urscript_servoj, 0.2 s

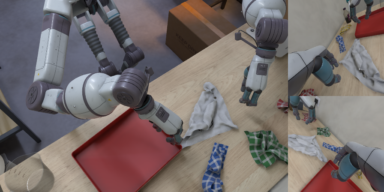R joints 101 40 -36 98 60 -91 16, 844 -224 980, 0 1 -100, 93 38 0, 27, tips 22 34 153, 30 81 154, 6 82 154. L joints 126 40 -77 84 88 -66 0, 893 124 962, 1 0 -100, -72 69 0, 30, tips 21 -33 153, 30 -83 155, 6 -83 155. Torso joints 276. Base. Camera 1067 -472 1790, -41 29 -87, 58 81 0
servoj([1.7590, 0.7034, -0.6365, 1.7047, 1.0497, -1.5911, 0.2809]) # right
rq_move(198) # right
set_thumb([0.022, 0.034, 0.153]) # right
set_index([0.030, 0.081, 0.154]) # right
set_middle([0.006, 0.082, 0.154]) # right
servoj([2.1965, 0.6992, -1.3424, 1.4725, 1.5308, -1.1454, 0.0058]) # left
rq_move(191) # left
set_thumb([0.021, -0.033, 0.153]) # left
set_index([0.030, -0.083, 0.155]) # left
set_middle([0.006, -0.083, 0.155]) # left
set_torso([0.276])
set_base([0.000, 0.000, 0.0000])

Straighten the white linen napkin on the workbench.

servoj([1.7579, 0.7034, -0.6372, 1.7043, 1.0489, -1.5904, 0.2804]) # right
rq_move(197) # right
set_thumb([0.021, 0.034, 0.153]) # right
servoj([2.2072, 0.7128, -1.3773, 1.5606, 1.4004, -1.1322, 0.2639]) # left
set_index([0.030, -0.083, 0.154]) # left
set_middle([0.006, -0.084, 0.154]) # left
set_torso([0.277])
